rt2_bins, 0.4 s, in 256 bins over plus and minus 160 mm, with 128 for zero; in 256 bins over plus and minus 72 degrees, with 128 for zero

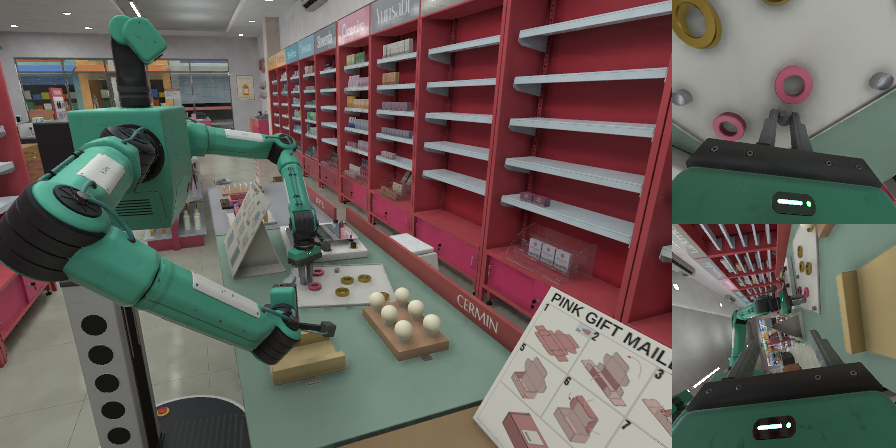R 412 -351 182, 22 96 -16, 0 -16 -99, 74. L 485 81 16, 1 0 -100, -84 -54 -1, 19. Base. Camera 371 -1176 618, 16 94 -30, 98 -18 -2

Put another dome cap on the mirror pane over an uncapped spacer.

0 128 128 128 128 128 128 83 128 129 145 128 128 128 254 128 128 128
